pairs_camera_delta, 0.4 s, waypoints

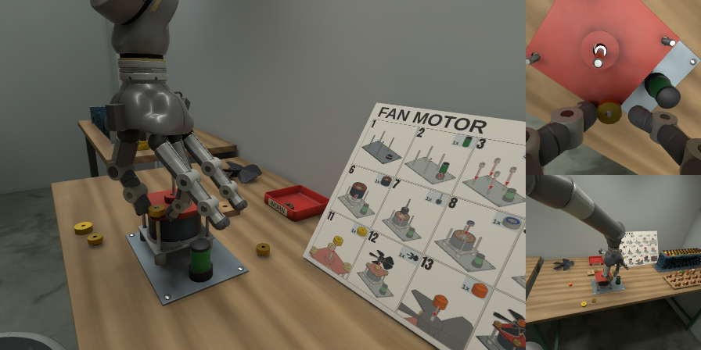R -159 43 453, -1 95 31, 95 11 -30, 29, tips 0 -28 176, 30 120 161, 0 25 178, -30 120 161. Camera 1111, 5 -94 -33

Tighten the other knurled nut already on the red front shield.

position x=+1 y=-1 z=+0 rotation rx=+1.0 ry=-12.5 rz=-4.4 grip=+1 thumb thumb_x=+0 thumb_y=+1 thumb_z=+0 index index_x=+0 index_y=+4 index_z=-4 middle middle_x=+0 middle_y=-1 middle_z=+0 ring ring_x=+0 ring_y=+5 ring_z=-4
